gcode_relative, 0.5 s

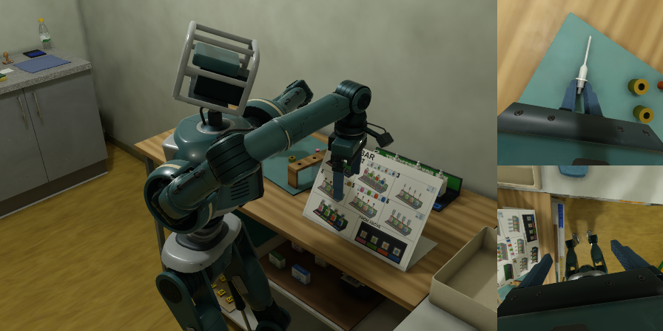R 414 -50 446, 0 0 -100, 0 -100 0, 110. L -259 693 26, -40 5 -91, 12 99 0, 15. Base. Camera 715 -1022 1073, -43 75 -50, 88 48 -4

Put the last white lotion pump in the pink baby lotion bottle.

T2 G91 G1 X0.4 Y0.2 Z15.5 A0.0 B0.0 C0.0 S0.0
